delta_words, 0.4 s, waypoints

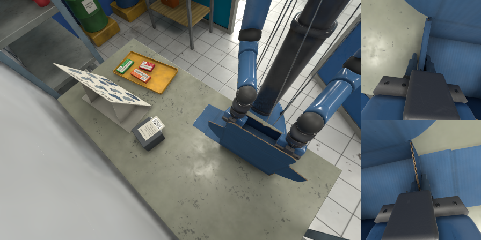R 127 800 298, -27 90 -35, -79 1 62, 7. L 323 793 156, -24 89 -39, -78 6 62, 21. Base. Camera 820, -11 90 43, 99 13 0

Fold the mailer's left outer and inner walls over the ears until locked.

R left 1 down 13 away 1 tipaway 0 open 1 L right 2 down 22 near 1 tipnear 1 ccw 1 tipright 1 close 1 B500500500
